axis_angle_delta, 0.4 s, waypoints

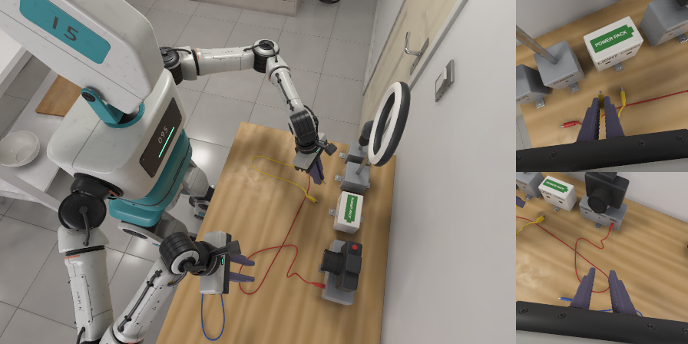R 442 -241 1035, 45 12 -88, 26 -97 0, 28. L 578 125 930, 35 -11 -93, -29 -96 0, 10. Base. Camera 514 -341 1827, -14 43 -89, 96 27 -2

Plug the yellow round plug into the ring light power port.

right position: 0.0 0.0 0.0; rotation: 0.20 -0.30 -0.93 0.9
left position: 1.1 4.7 0.5; rotation: -0.01 -0.01 1.00 13.5; gripper: 0.0
base: 0.0 0.0 0.0
